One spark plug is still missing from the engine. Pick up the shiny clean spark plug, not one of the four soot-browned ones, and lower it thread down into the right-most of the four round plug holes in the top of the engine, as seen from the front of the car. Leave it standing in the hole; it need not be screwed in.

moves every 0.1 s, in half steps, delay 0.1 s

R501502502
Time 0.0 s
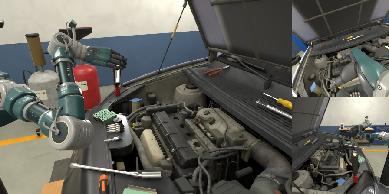C524 R461548453523560577597491478096t515488623i521606624m504606625r487607622l472604602e444579365

Rm500498500
Ri498500500m500481499r500489501l500498501
Ri496500500m500456485r500458494l502476507
Ri495500500m502445462r502437467l506446496
Rm502459456r503449447l507439468
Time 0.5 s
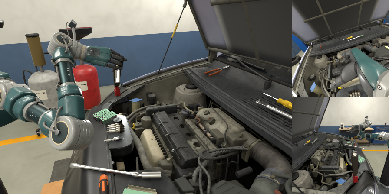C524 R461547453524559577597491478086t515488623i518605624m504573618r487577620l473589608e444579365

Ri498500500m502482469r502476456l505461455
Rl501489465
Rm500499494r500500496l500501484
Rm500500495r500500498l500501494
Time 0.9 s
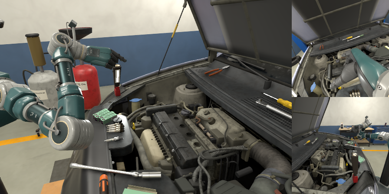C524 R461547453524559577597491478071t515488623i516605624m506544579r490539570l478538564e444579365

R501500504r500501496l501500497
R500490503e500486500
R501476502r500500498e498472501
R501464502r500500499e498460501
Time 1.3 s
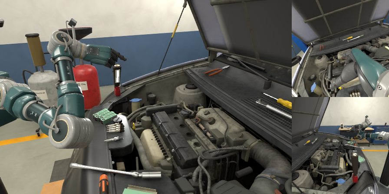C524 R461544453524559577597491478072t515488623i516605624m506544574r490540566l479539560e444576365

R500454503e501452502
R500450503e503450503
R503454503e501452502
R503462503e500460500
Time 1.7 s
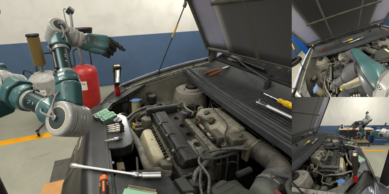C524 R461533453524560577597490478072t515488623i516605624m506544574r490540566l479539560e445565365

R501466502e500464503
R501464502e499464498
R501460502e499458498
R500462503e500458500
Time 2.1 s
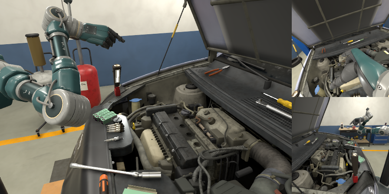C524 R461526453524559577597490478072t515488623i516605624m506544574r490540566l479539560e445559365

R501466504e500462500
R503466503e500464500
R501468502e499468498
R501468502e499466498
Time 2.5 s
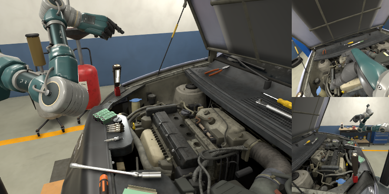C524 R461517453523560577597491478072t515488623i516605624m506544574r490540566l479539560e445549365

R500474503e497468500
R501486504e496482495
R503496503
hold
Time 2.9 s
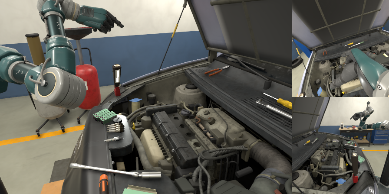C524 R461513453523559577597491478072t515488623i516605624m506544574r490540566l479539560e444544365

hold
hold
hold
R518520503498506501500t500505501i500496501
R538540505500514503500t500510501i500490501
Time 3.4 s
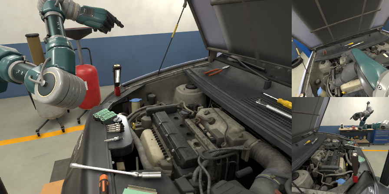C524 R461513453524559577597490477071t515488623i516605624m506544574r490540566l479539560e444545364

R552562506500520503500t500512501i500489501
R558576503500524503500t500513500i500487500
R555586500500526503500t500512500i500487500
R548590498500528503500t500513500i500487500
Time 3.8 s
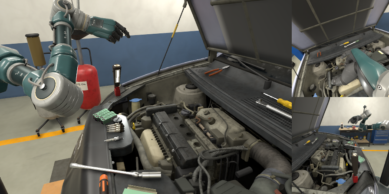C524 R473527454534560572592493462049t515503624i516590625m506544574r490540566l479539560e441550362

R540594498500528503500t500514500i500487500e487506485
R530596495500528503500t500512500i500488500e490498485
R522600492498528504500t500510500i500488500
R514600488498528504500t500508500i500491500
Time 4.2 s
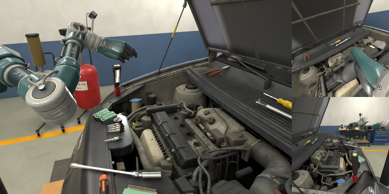C524 R481547452547561564583495444025t515518624i516574625m506544574r490540566l479539560e439550359

R504600486500528503500t500508500i500496500
R496602483500526503500t500503500i499497500
R486600480500526506500t500503500
R478598477500526506500t500504499i500494499l500500499e510498515
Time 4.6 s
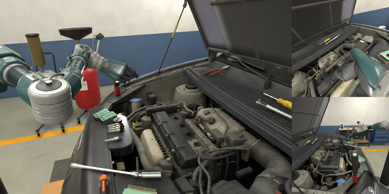C524 R482566448556563554572496430015t515526624i516568625m506544574r490540566l479539560e439550359

R469594476498526504500t500501500i500499500e509518516
R463590471498526504500e500540516
R456588469500526506500e481574508
R453582472501522504500e452612502
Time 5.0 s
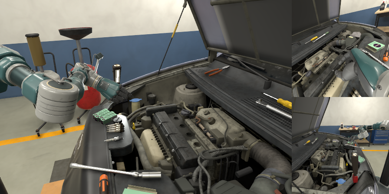C524 R475588440565565540554498416012t515527624i515566625m506544574r490540566l479539559e439558363

R461560485501514504500e413650500
R475536489500510503500e386656507
R483524489498508501500e408606509
R485522489497506500500e446552504
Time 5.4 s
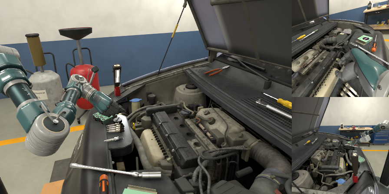C524 R468598436567566535546500411013t515527624i515566625m506544574r490540566l479539559e424582363

R487522490498506501500e469526500
R487522490498506501500e473520499
R485522492500506500500e470520499
R477526488500508500500e454528502
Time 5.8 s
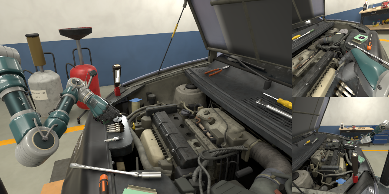C524 R464603433568567530541499409013t515527624i515566625m506544574r490540566l479539559e413592364

R459542477500516503500e419546503
R442556468500520503500e389554505
R443552470500518503500e385546506
R455538475498514501500e397534508
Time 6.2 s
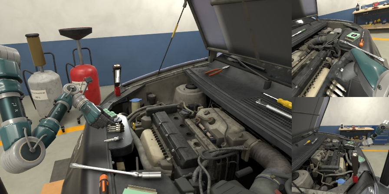C524 R455612427570568522531500405013t515527624i515566625m506544574r490540566l479539559e393602365

R470526483498510501500e418522509
R480518488500506500500e440512509
R490512495
hold
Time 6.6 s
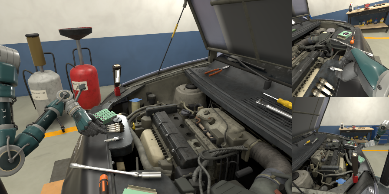C524 R449616424571568518525500403013t515527624i515566625m506544574r490540566l479539559e381605366

hold
hold
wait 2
R504504502
hold
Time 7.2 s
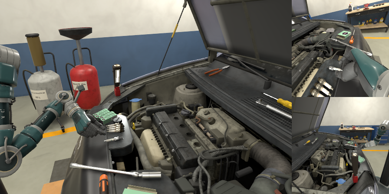C524 R448617423571568518524500403013t515527624i515566625m506544574r490540566l479539559e380605366

R504504502
hold
hold
R530524501e482508513
R554544499e468518527
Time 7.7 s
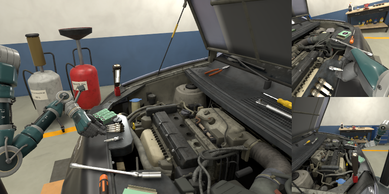C524 R449617424571568518525500403013t515527624i515566625m506544574r490540566l479539559e379606368

R548544498e466516528
R528534500e480508514
R511530501
R504530499
